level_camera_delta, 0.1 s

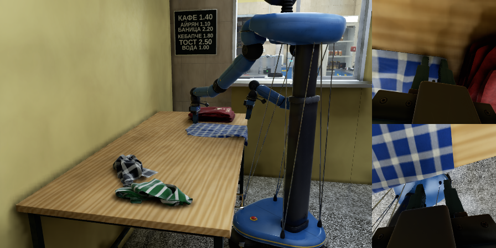R 426 480 2063, -15 99 4, 34 2 94, 35. L 61 545 2223, -1 100 0, 33 0 94, 20. Base. Camera 1359, 0 25 97, 100 2 0

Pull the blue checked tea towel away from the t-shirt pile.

R500500500 L500503499499500499497 B500500500
